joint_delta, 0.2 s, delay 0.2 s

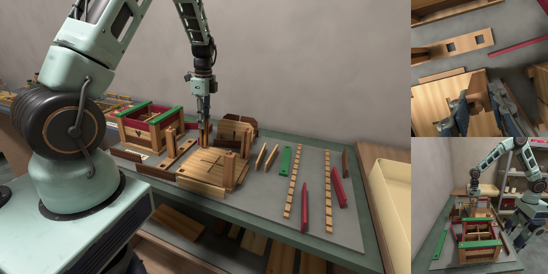R joints 14 36 19 98 -15 49 -79, 541 1 148, -1 0 -100, 100 1 -1, 28. Torso joints 417. Base. Camera -140 -348 496, 78 40 -48, 45 -90 -1

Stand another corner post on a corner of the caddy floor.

R495520494503493478505490 B500500500
